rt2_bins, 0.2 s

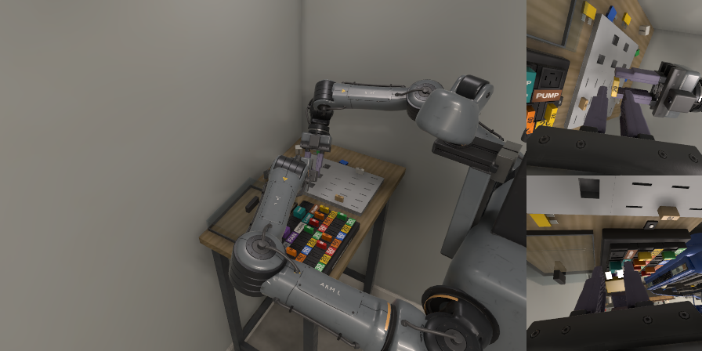R 595 -173 120, -25 62 -74, -92 -38 -1, 28. L 574 -122 154, 28 -71 -64, 24 -60 77, 22. Base. Camera 21 652 948, 53 -55 -64, -76 -65 -7

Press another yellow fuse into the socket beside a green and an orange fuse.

0 128 129 128 128 128 128 190 128 128 128 128 128 128 196 128 128 128
